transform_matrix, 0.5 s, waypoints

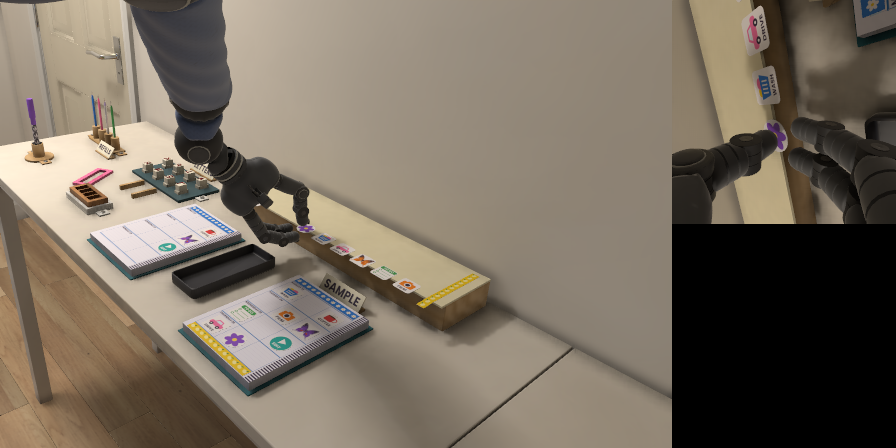R 898 -176 17, 69 1 -73, -72 12 -68, 10, tips 0 -18 177, 15 15 178, -15 15 178. Camera 380 -1062 530, 51 74 -44, 84 -55 5
matrix: -0.086 -0.723 0.685 0.898 -0.992 0.125 0.008 -0.176 -0.091 -0.679 -0.728 0.017; gripper: 0.010; thumb: 0.000 -0.018 0.177; index: 0.015 0.015 0.178; middle: -0.015 0.015 0.178

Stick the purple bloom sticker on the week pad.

matrix: -0.086 -0.723 0.686 0.902 -0.992 0.126 0.009 -0.178 -0.093 -0.679 -0.728 0.017; gripper: 0.011; index: 0.015 0.016 0.178
